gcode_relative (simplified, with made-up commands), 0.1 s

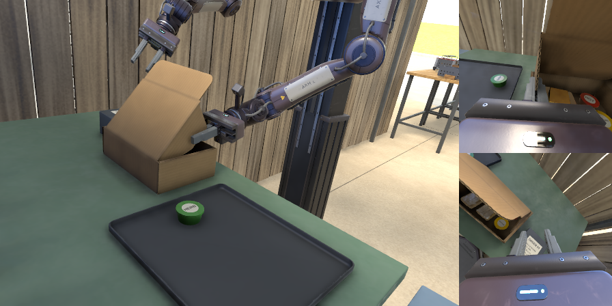R 468 -213 239, 65 24 -72, 70 -55 45, 37. L 457 80 116, 97 17 -18, 17 -98 2, 2. Base. Camera 866 729 408, -58 -72 -39, -80 58 11

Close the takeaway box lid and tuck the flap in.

T1 G91 G1 X4.0 Y4.9 Z9.5 A-2.5 B-0.2 C3.1 S39.6
T2 G91 G1 X0.0 Y0.0 Z0.0 A0.0 B0.0 C0.0 S0.0
